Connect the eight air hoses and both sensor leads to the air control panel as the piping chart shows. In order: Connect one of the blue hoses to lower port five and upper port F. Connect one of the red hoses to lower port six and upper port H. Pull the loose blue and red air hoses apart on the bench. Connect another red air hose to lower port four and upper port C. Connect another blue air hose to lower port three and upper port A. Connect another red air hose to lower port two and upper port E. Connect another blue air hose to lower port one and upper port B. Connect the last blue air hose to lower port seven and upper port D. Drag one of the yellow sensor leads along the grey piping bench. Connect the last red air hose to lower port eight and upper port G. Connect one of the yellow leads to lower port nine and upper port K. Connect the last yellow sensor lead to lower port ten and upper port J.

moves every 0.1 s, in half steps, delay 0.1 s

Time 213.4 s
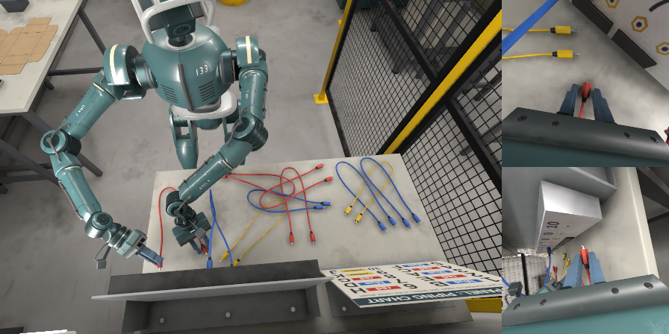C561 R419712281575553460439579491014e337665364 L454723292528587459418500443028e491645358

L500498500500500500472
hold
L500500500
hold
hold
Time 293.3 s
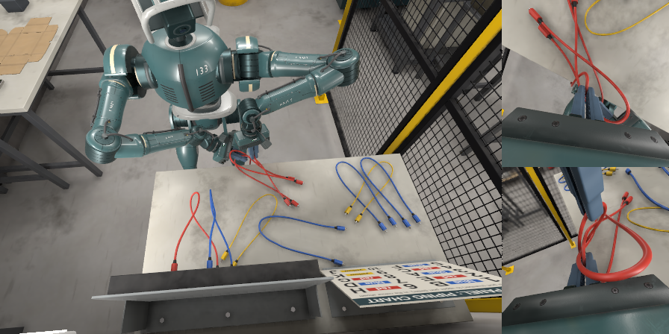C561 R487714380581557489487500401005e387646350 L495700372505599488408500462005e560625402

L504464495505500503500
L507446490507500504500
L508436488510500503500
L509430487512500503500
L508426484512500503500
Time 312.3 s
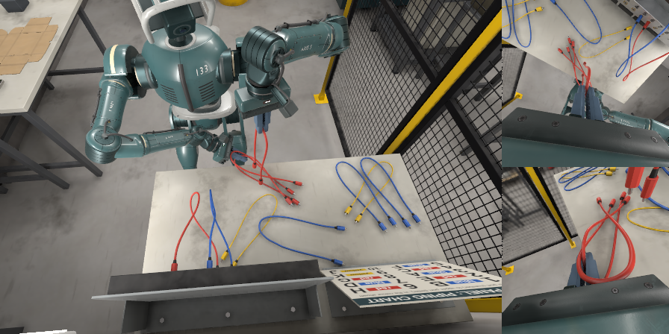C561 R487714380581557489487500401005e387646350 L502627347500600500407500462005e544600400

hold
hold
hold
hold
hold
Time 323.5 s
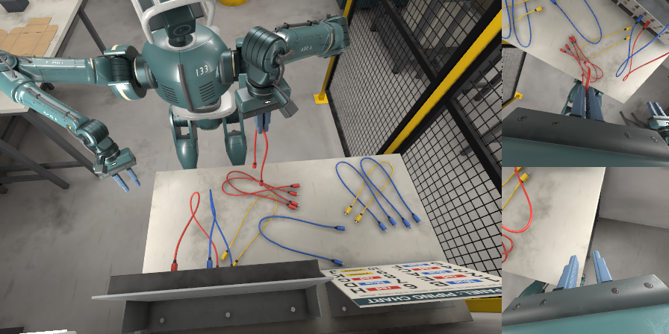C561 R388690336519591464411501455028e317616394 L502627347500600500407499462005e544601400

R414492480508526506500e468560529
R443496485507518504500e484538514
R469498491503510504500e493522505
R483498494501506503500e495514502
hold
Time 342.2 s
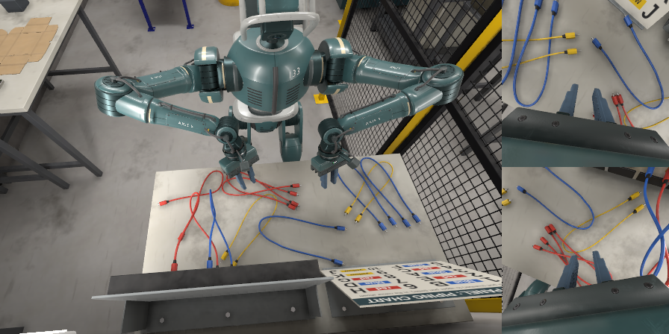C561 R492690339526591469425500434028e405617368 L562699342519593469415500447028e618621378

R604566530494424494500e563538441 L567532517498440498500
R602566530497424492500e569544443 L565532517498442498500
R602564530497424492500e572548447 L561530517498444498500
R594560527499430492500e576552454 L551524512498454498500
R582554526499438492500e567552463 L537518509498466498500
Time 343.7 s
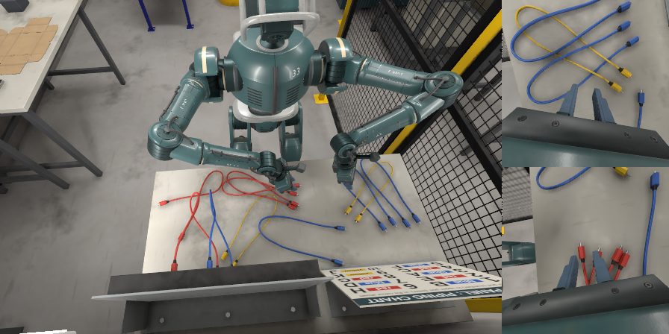C561 R531715350549587507514500401028e434637347 L584709349538591487468500405028e626631383

R501518518500504500500
R505526518500504500500
R509528515500504500500
R511526509
R512522503
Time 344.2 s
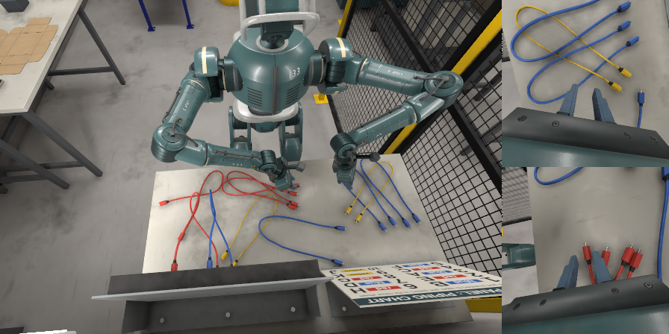C561 R533720354550587506511500401028e437639346 L584709349538591487468500405028e626631383

R508514501
hold
hold
R500500500500500500472
hold
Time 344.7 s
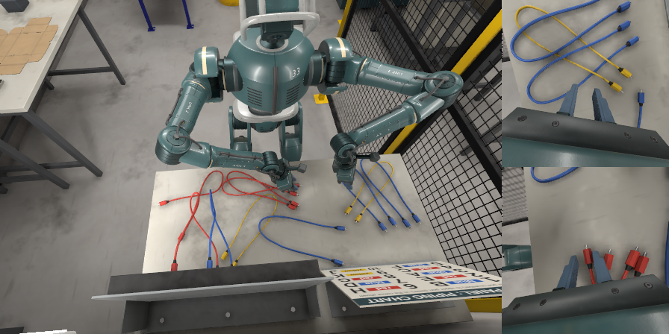C561 R534722354550587506511500401028e439641345 L584709349538591487468500405028e626631383

hold
hold
hold
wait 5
R498500498
hold
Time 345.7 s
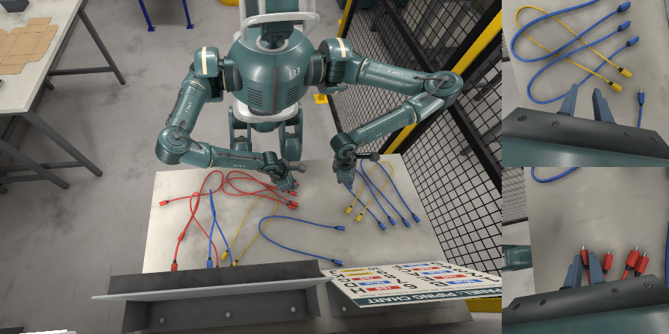C561 R534722354550587506511500401014e439641345 L584709349538591487468500405028e626631383

hold
hold
R500486500
R500468498e498472504
R495450488504506500500e485464507
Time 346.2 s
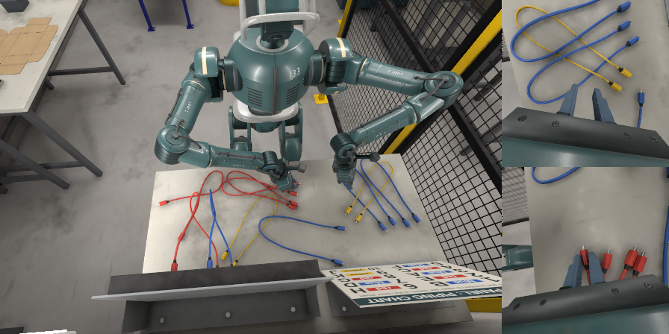C561 R534720354550587506511500401014e439641346 L584709349538591487468500405028e626631383

R488444475510514501500 L498500500
R480446452518528501500 L480498500
R471452434524538500500 L458498501
R468454423526542498500 L428498500
R466454423526542496500 L402500498e421490428
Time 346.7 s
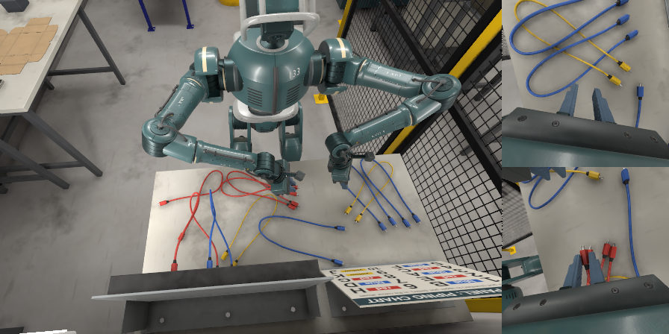C561 R529707343551586507489514402014e431635348 L578709349539591487468500405028e623631380

R468456423527542494500 L384500499
R468456423525542492500 L376500498
R470456425523542490500e471502512 L374502498502500502500
R471458430521540490500e477496510 L376504498
R478468442517530491500e485498507 L386512499
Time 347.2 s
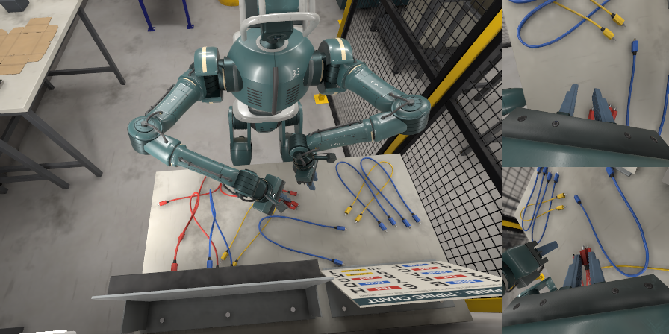C561 R521695323559581505456537418014e421636351 L548709347539591487468500405028e598631361

R485476459513522493500 L400520500
R492484475506514494500 L430524501
R493490483504508498500 L458520499
R497496492502506498500 L480514498500500502500
R498498494 L490508499
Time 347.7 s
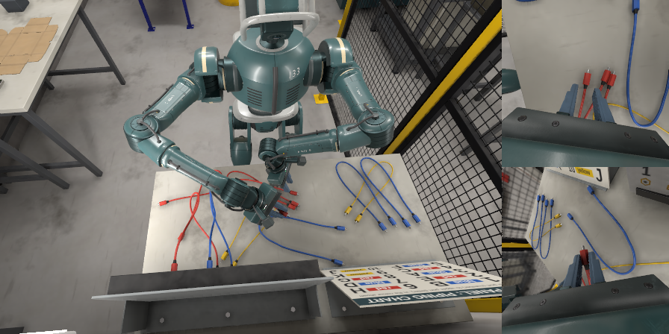C561 R517690315563577503446546429014e419636353 L528714347539591487468500405028e576636354

hold
hold
hold
L512508497500498500500
L523518494500496500500e516504501
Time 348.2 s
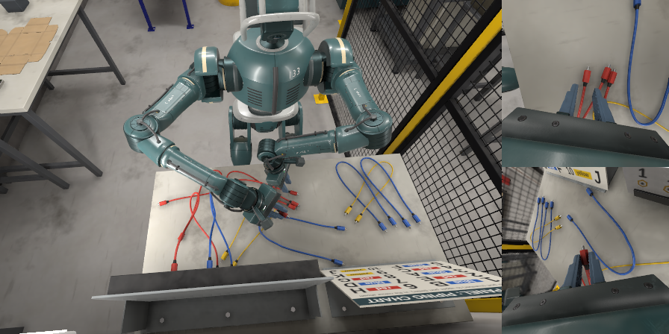C561 R517690314564577502446546430014e419637353 L527714347538591487468500405028e575637354

L525526492e514506501
L521528492500498500500
L516528495
L512524497
L506516498
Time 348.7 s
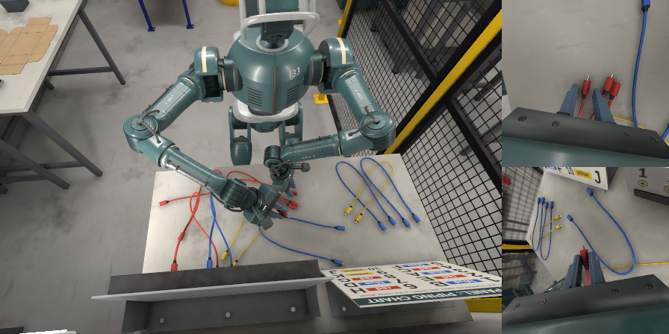C561 R517690314564577502446546430014e419637353 L533721345539591488470500405028e578639354

hold
hold
L500498500500500500472
hold
hold
hold
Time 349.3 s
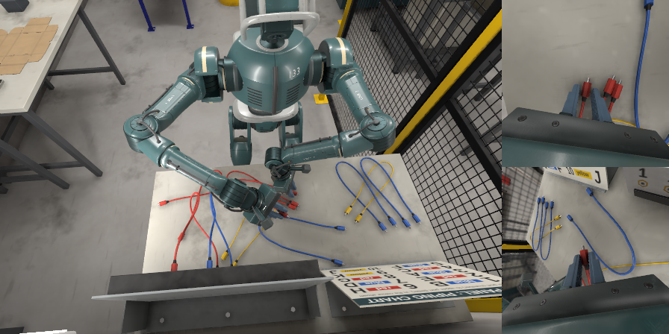C561 R517690314564577502446546430014e419637353 L533722345539591488470500405018e579640354

hold
hold
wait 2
R481478488496512504500 L500478500
R460454473489526509500 L496454494498504500500
R441428461483540513500 L478434468494520502500
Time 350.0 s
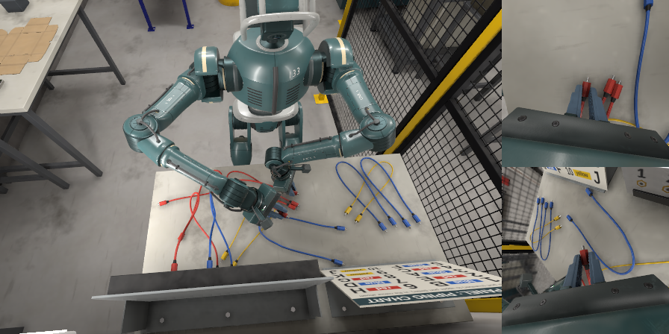C561 R516689313563578499443545431014e418635353 L534721345539591488470500405013e579639354

R429418454479546516500e475412544 L458430443490538505500
R418416450478550520500e482408549 L440430421487552507500
R410422447480552525500 L431434410485560511500e487462507
R398432442484554527500 L423442404485564513500
R394446440486554527500 L420452399485566515500
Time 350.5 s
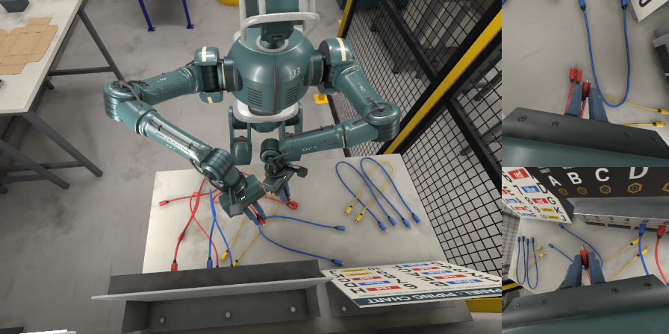C561 R497669301542583463414523454014e412615364 L522704329526591469439491421013e577630355

R402462446488548525500e509460519 L416466399487566517500
R417474455492538521500e513470511 L414480399490566519500
R442484471495526516500e512480505 L414494399492566519500
R465494483497516508500e508492503 L419504401492560519500
R483498491500508504500 L433516411495546516500
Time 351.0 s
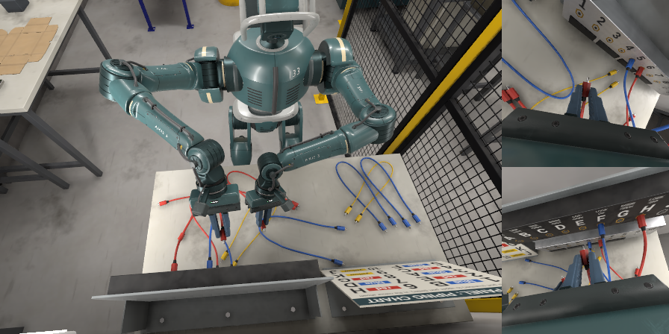C561 R474659289508583445401502489014e413605369 L501696303490589456409474469013e574633354

R490500495 L450530422497530512500
R498498498500500502500 L467538433498516506500
R500500500 L478542444
L487536459
L492528471
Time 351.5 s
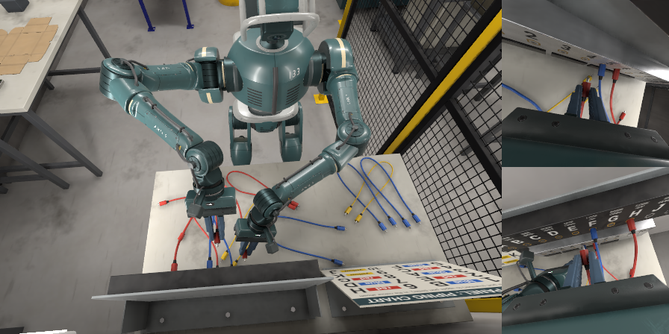C561 R472659287504583444400499492014e414605369 L490703283472587459406466493013e562647353

L495518484
L497510492
hold
hold
hold
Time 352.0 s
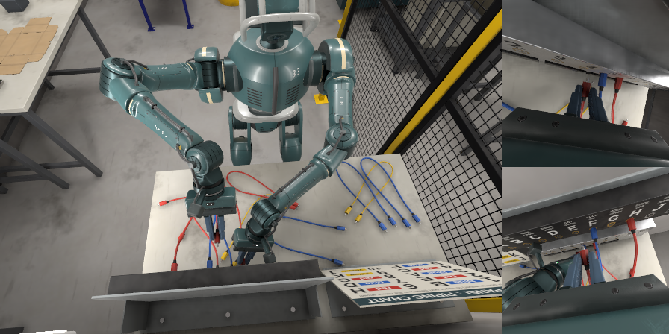C561 R472659288504583444400499492014e414605369 L488707279472587459406466493013e556651353

hold
hold
L512502495500498500500
L521504488
L519504485500498502500
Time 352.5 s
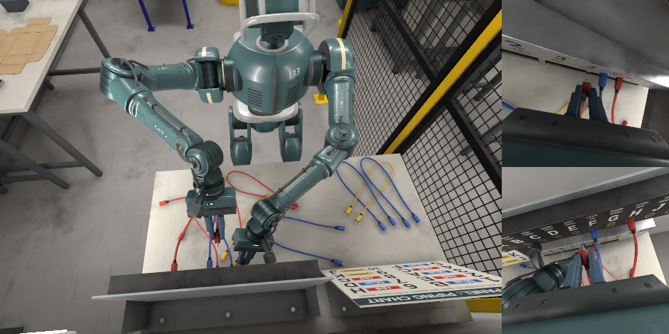C561 R471659288504583444400500492014e414605369 L489707279472587459406466493013e557651353

L507502487
L501500486
L499500484
L504498480498498500500
L506498474494496500500
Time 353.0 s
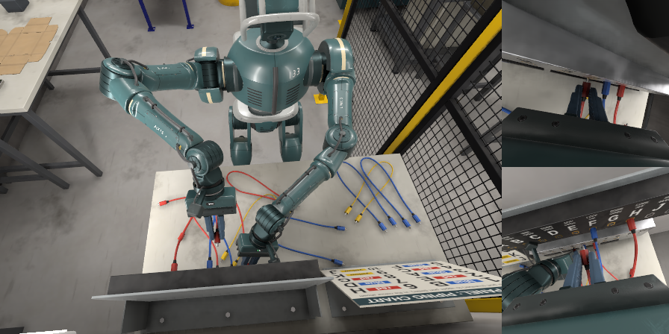C561 R471659288504583444400500492014e414605369 L492708275471587459407465492013e556652354

L508498473
L508498471492496499500
L510498473
L510498475
L510498475492496499500
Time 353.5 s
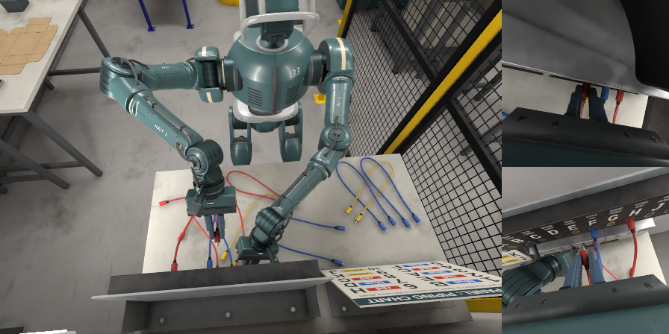C561 R472658288504583444400499492014e414605369 L492708273472587458407466491013e553653354

hold
hold
L505498490496498500500e506492498
L502500502500500500500e512486499
L500500506e510490499
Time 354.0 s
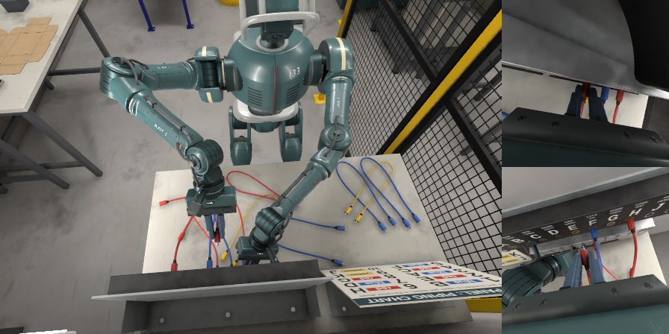C561 R471659288504583444400500492014e414605369 L492708273472587458406466491013e553652354

hold
hold
hold
L500500506502500500514
hold
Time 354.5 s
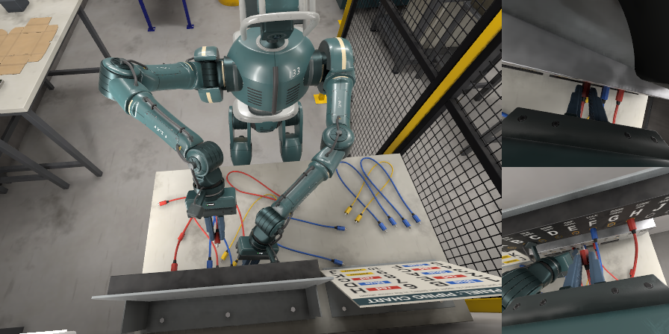C561 R472659287504583444400500492014e414604369 L492708273472586458407465491013e554651354

hold
hold
R502496500 L502498500
R514480499 L507486515
R528460498 L515472533
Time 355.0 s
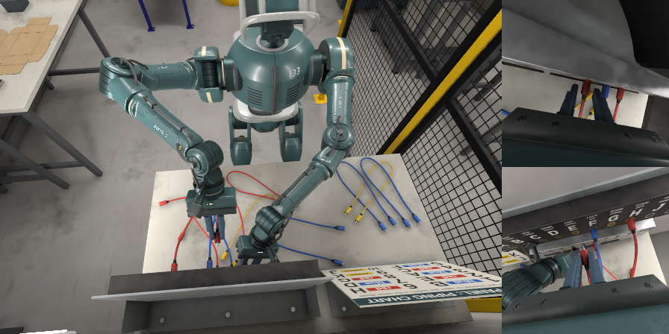C561 R472658288504583444400500492014e414604369 L492707275472587459407465491027e555651354

R546438498 L544474556500500494500
R558430496500502500500 L573486570503500486500
R577450494 L594500578505502482500e604460508
R589484493e576486480 L604508578505502482500e601462516
R587534493e568500475 L608512579506500480500e596468524
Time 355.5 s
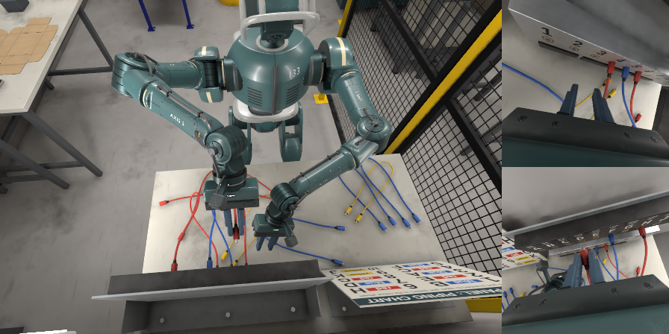C561 R487645287504583445400500493014e425600367 L508703291480589460404474491027e576642353

R573570494e554512470 L606510578506500480500e588472527
R553586490e541524469 L606512576506500478500e582476532
R539582487e534526473 L606512576506500478500e579478536
R523570482e524528476 L601512572508500481500e571482538
R512558481e516526479 L589508563505500484500e561484537
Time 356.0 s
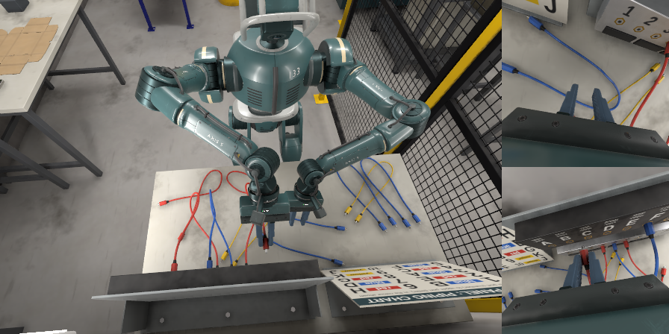C561 R503663284504583444400500493014e439603359 L535706311496593463401491490027e599635361

R501542484e507520487 L565506547505500488500
R499526488e505514492 L540504529503502490500
R501514492e502508496 L521504516
R500508496 L512502507
hold
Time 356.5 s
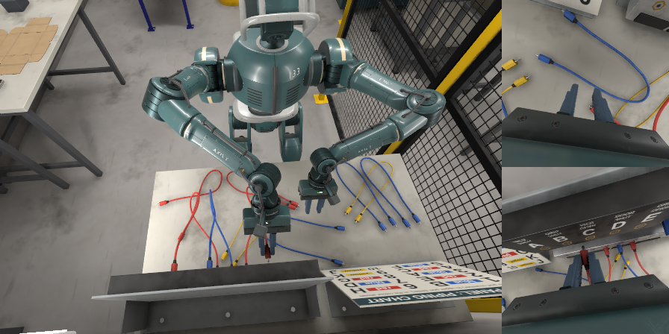C561 R503671281504583444400500493014e442608356 L547707321503594466400499491027e610633368

L502500500
R500500500
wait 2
R484498497498498498500
R471498492
R475498488
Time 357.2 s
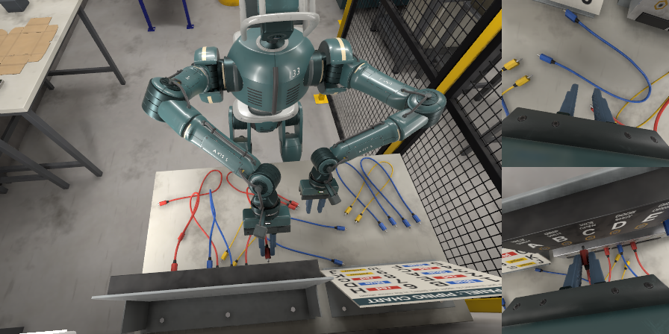C561 R503671280504583444400500493014e441608356 L548707321503594466400499491027e610633368

R491500487
R501500486
R501500486
R499498484496500500500
R500498478494500500500
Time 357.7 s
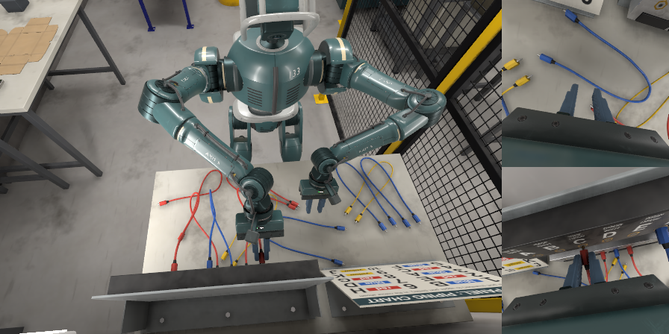C561 R499671278505583444400501492014e439610355 L547707321503594466400499491027e610633368

R500496478
R500496478494502500500
R500496478
hold
R499494486494500500500
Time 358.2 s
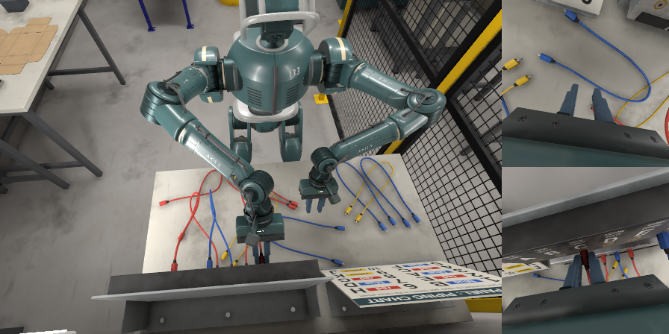C561 R500671275505582443400500493014e440611354 L547707321503594466400499491027e610633368

hold
hold
hold
hold
R500498494498500500500
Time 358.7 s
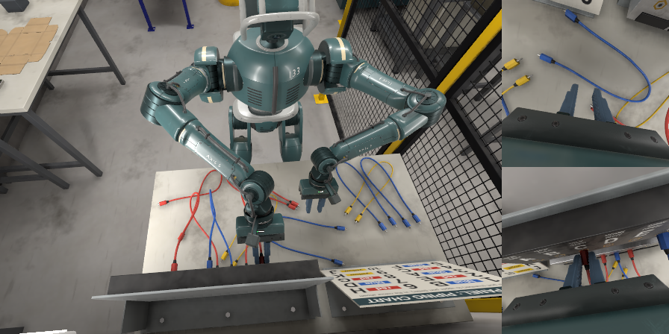C561 R500671275505582442400500492014e440611354 L547707321503594466400499491027e610633368

R500500502500500500500
R500500504e498492506
Re500492504
hold
hold
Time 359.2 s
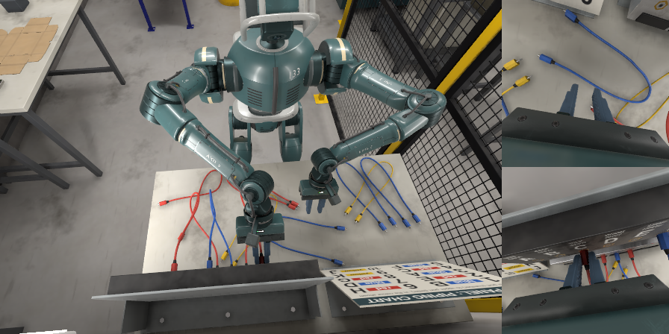C561 R500671275505581442400500492014e440610355 L547707321503594466400499491027e610632368

R502500504500500500514
hold
hold
hold
R498498502 L498500498502502500500
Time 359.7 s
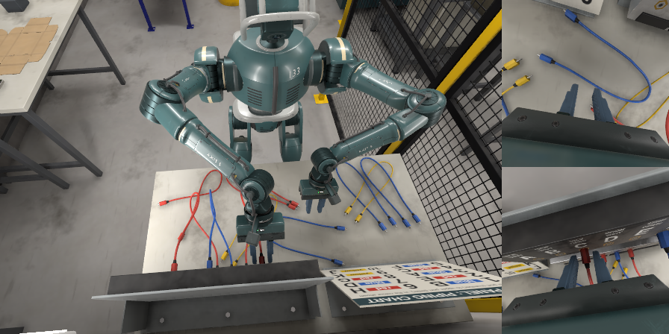C561 R500671276505581442400500492028e440609355 L547707321503594466400499491027e610632368

R499490516 L493496489504518498500
R497480534 L484490479504538498500
R496472552 L474484468506556498500
R493466566502500500500e469462534 L471484460510568497500
R490464581508500501500e467460540 L469486457510576495500
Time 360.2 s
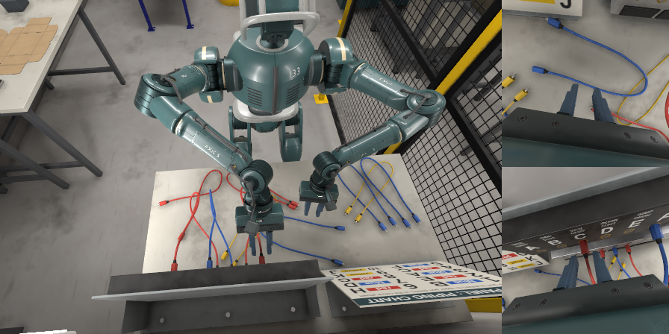C561 R499667282505581442400500492028e437606358 L545705317496595470401500515027e609633367

R485464593512500501500e461462543 L471492458508578495500
R484466601514500501500e459466543 L471500460509578493500
R484466603514500501500e458470545 L473506460507576490500
R482468603514500501500e460474545 L475514462505576488500
R480468601514500501500e463478543 L477520462505578488500
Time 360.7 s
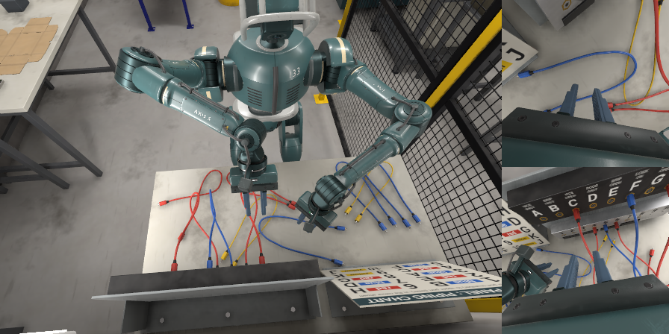C561 R495658306504586449400501492028e427596369 L537704306485598487433499574027e600637361

R475472584518500501500e465488535 L477528462503578488500
R473480558522500502500 L479534462501576488500
R477496510520500502500 L481534464499572488500
R484508469514500501500 L483530467499566490500
R489514459 L488524473499550492500
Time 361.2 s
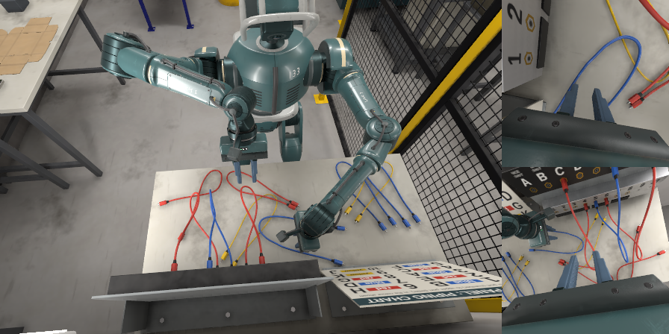C561 R489652323504592462400501492028e419594376 L531711296491600500495499600027e581645354

R494510471504500500500 L493516483496532494500
R497502486 L497506492496518498500
R498500494 L498502496498508500500
R500502496
R500502498
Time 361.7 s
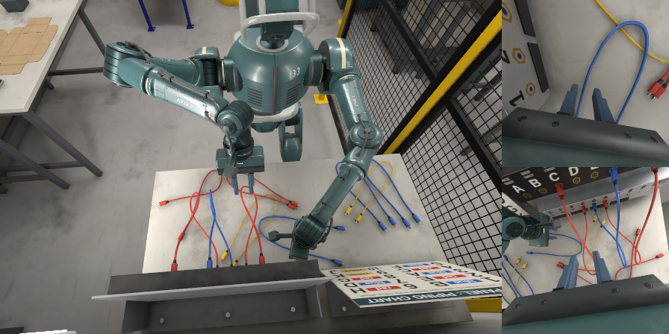C561 R488654317503594466400501492028e420597372 L530714292495600502523500597027e573649353

hold
hold
L500514498500502498500
L500528500
L498538502
L498536500498500500500
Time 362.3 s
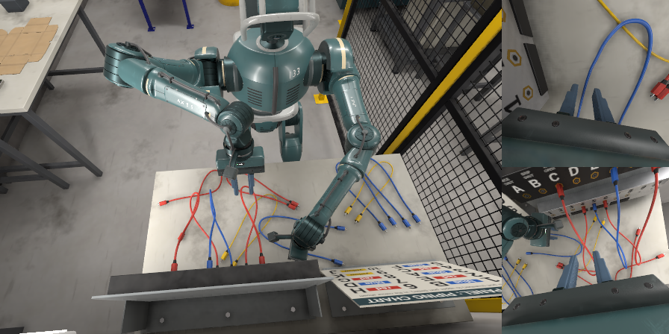C561 R488654316503594466400501492028e420597372 L529717292496600502523499597027e571650353

L498534500e496512502
L498528500e492506499
L500516502e498508500
Le502504500
hold
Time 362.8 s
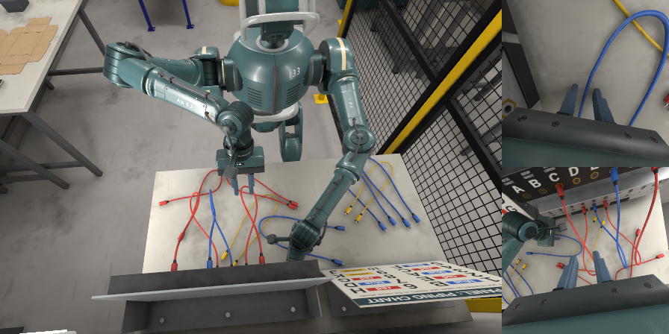C561 R488654316503594466400501492028e420597372 L529724292496600501524500597027e570653353

L500504500500500500473
hold
hold
L498504498500500502500
hold
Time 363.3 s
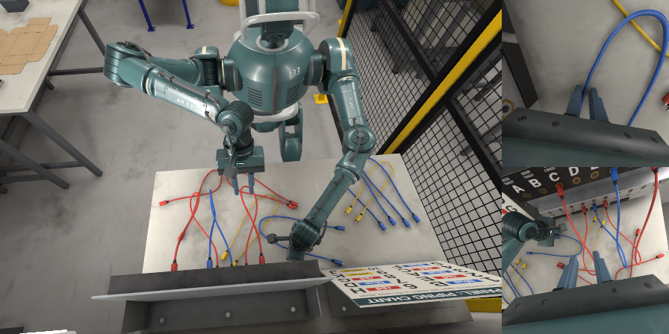C561 R488654317503594465400501492028e420597372 L529724293496600501523500597010e570653353

hold
hold
hold
L498490506
L495480518498496500500
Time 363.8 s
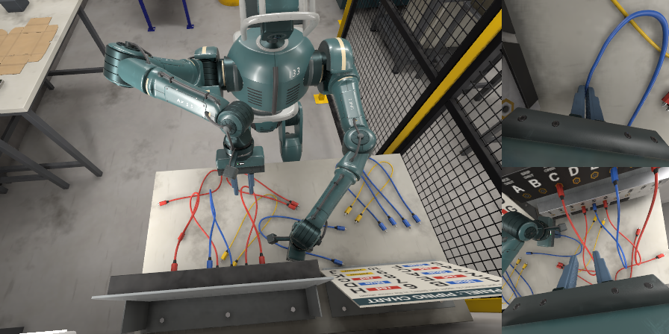C561 R488654316503594466400501492028e420597372 L529724293496600501523500597005e570654353

L490482545500494500500
L484496571502494500500
L486504571502496500500e542484505
L490506553502496500523e526486504
L496504530
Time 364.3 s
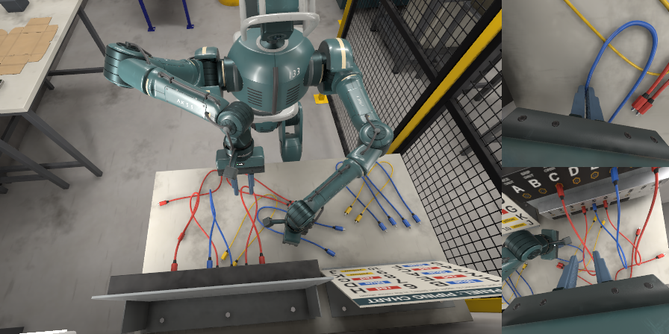C561 R488654316503594466400501492028e420597372 L526723306496600501519500598006e580649354

hold
hold
L500496500
L500468500
L502438498
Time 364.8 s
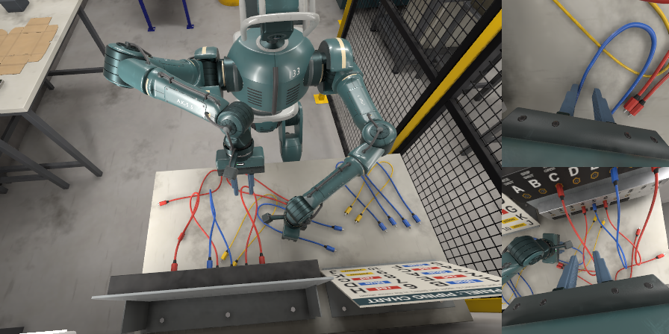C561 R488654316503594466400501492028e420597372 L526722308496600501519500598028e582648354

L504418498
L506414500e510454505
L504430500e508456507
L502454498e502472504
L502476500e502490502
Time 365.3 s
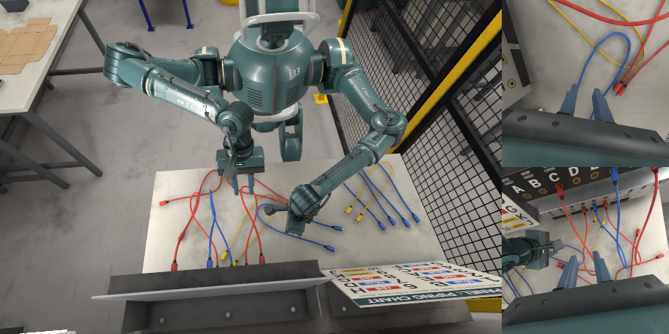C561 R488654316503594466400501492028e420597372 L526703308495600501518500598028e585638355

L500486500500500500500
hold
hold
hold
R505508510500490500500 L510500501500478502500
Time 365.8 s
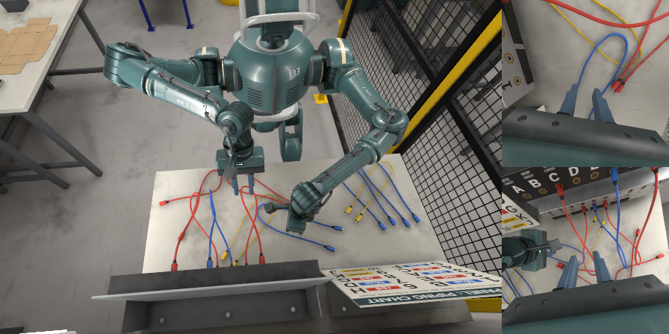C561 R488654316503594466400501492028e420597372 L526700308495600501518500598028e585637356

R512516523498480500500 L522496502502454506500
R519522534496472500500e486504505 L534494501499430510500
R525528540494466500500e484504505 L538492501499416512500
R529532546492460497500e480512502 L542494501497406512500
R530536548494454498500e478518498 L544498501497402512500e552482526
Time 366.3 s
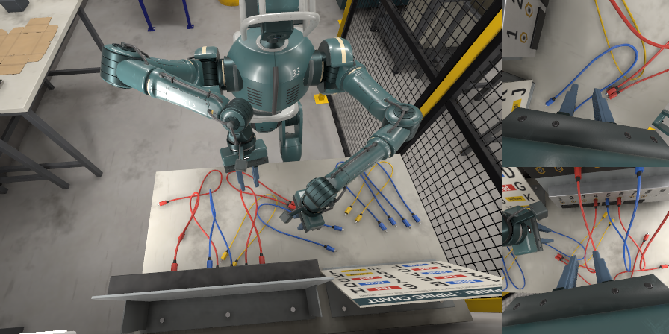C561 R492659324511593464405500470028e417598373 L534699309489599495465501594028e593636358

R531538543494452498500e483522493 L544502501495400512500e546482526
R534538533494454498500e489524487 L544504501493400510500e540482523
R536542521494454496500e493528481 L544510499491402507500e531486520
R539542509494454494500 L544516499492402505500e521488516
R540544497494454494500 L542520499490400505500e509488509
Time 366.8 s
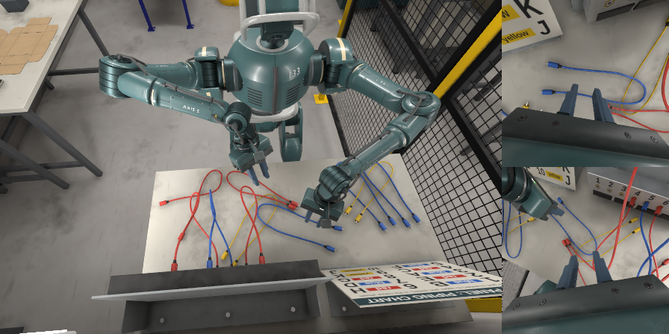C561 R501670332529590467425500433028e414604370 L545701309494598479405501531028e605631365

R539542487496456496500 L542524501490400503500e500492502
R536538481496460496500 L542528503490400499500e490496495
R531532482496468496500 L542532505490400497500e481502488
R521524486498476496500 L542532505490400495500e475508484
R515516489498484496500 L542532507492402493500e471512482
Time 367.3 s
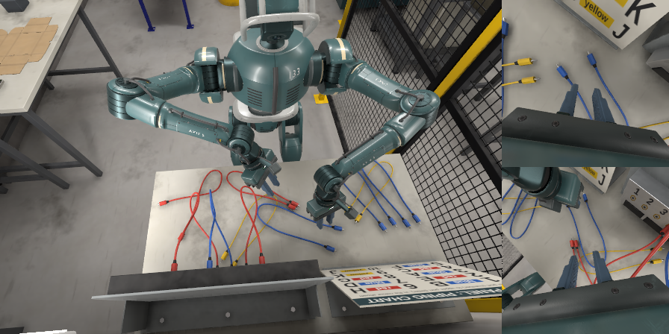C561 R510680329542588477453500412028e416613362 L556707310518595473416500445028e604630365

R509510493498490498500 L538530507494410494500e471514482
R506506496498492500500 L533528509494420494500e473514484
R504504496 L524518506496442494500
R504504498500498500500 L514512505498464496500
L508506503500480498500
